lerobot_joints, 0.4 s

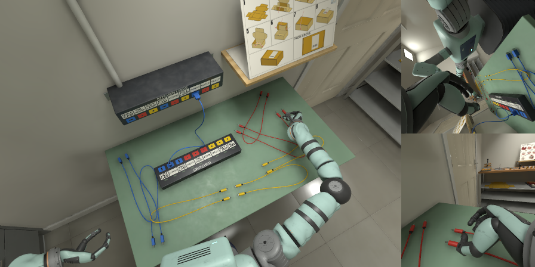R joints 69 106 -72 77 -134 38 -57, 595 -707 888, 75 1 -66, -1 -100 -3, 12, tips 14 22 90, 14 57 91, 5 36 62. L joints 91 119 -56 115 -27 86 12, 418 249 1075, 56 -66 -50, 77 64 0, 23, tips 12 -21 105, 18 -57 105, 3 -57 105. Torso joints 107. Base. Camera 253 -57 1806, 43 -18 -88, -44 -90 -3
{"right_j1.pos": 69.4, "right_j2.pos": 105.7, "right_j3.pos": -71.9, "right_j4.pos": 76.6, "right_j5.pos": -134.0, "right_j6.pos": 37.9, "right_j7.pos": -56.6, "right_grip.pos": 15, "right_thumb_x.pos": 13.8, "right_thumb_y.pos": 22.0, "right_thumb_z.pos": 90.1, "right_index_x.pos": 14.4, "right_index_y.pos": 57.4, "right_index_z.pos": 91.3, "right_middle_x.pos": 5.0, "right_middle_y.pos": 36.4, "right_middle_z.pos": 61.9, "left_j1.pos": 91.4, "left_j2.pos": 118.7, "left_j3.pos": -55.7, "left_j4.pos": 115.0, "left_j5.pos": -26.8, "left_j6.pos": 86.0, "left_j7.pos": 11.9, "left_grip.pos": 29, "left_thumb_x.pos": 12.4, "left_thumb_y.pos": -21.3, "left_thumb_z.pos": 104.9, "left_index_x.pos": 18.1, "left_index_y.pos": -56.9, "left_index_z.pos": 105.5, "left_middle_x.pos": 3.2, "left_middle_y.pos": -57.2, "left_middle_z.pos": 105.4, "t1.pos": 107.0, "forward.pos": 0.0, "left.pos": 0.0, "turn_left.pos": 0.0}

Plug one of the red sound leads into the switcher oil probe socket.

{"right_j1.pos": 67.4, "right_j2.pos": 102.2, "right_j3.pos": -72.3, "right_j4.pos": 73.9, "right_j5.pos": -139.1, "right_j6.pos": 36.3, "right_j7.pos": -52.5, "right_grip.pos": 15, "right_thumb_x.pos": 13.9, "right_thumb_y.pos": 22.0, "right_thumb_z.pos": 90.1, "right_index_x.pos": 13.6, "right_index_y.pos": 57.2, "right_index_z.pos": 91.2, "right_middle_x.pos": 5.0, "right_middle_y.pos": 36.4, "right_middle_z.pos": 61.8, "left_j1.pos": 91.4, "left_j2.pos": 118.7, "left_j3.pos": -55.7, "left_j4.pos": 115.0, "left_j5.pos": -26.8, "left_j6.pos": 86.1, "left_j7.pos": 11.8, "left_grip.pos": 28, "left_thumb_x.pos": 12.6, "left_thumb_y.pos": -21.4, "left_thumb_z.pos": 104.9, "left_index_x.pos": 18.1, "left_index_y.pos": -56.9, "left_index_z.pos": 105.4, "left_middle_x.pos": 3.4, "left_middle_y.pos": -57.6, "left_middle_z.pos": 104.7, "t1.pos": 107.1, "forward.pos": 0.1, "left.pos": 0.0, "turn_left.pos": 0.0}
